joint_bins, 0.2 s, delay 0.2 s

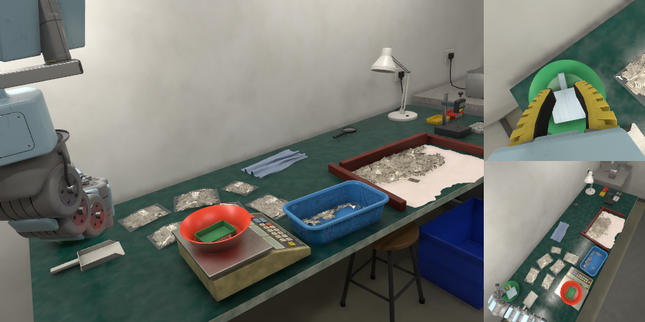R joints -52 26 -25 7 -23 -29 -151, 182 776 896, 16 39 -91, 93 -37 1, 37. Torso joints 159. Base. Camera 147 -759 1503, 44 81 -37, 84 -52 -13

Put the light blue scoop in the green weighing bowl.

128 128 128 128 128 128 128 100 128 128 128 128
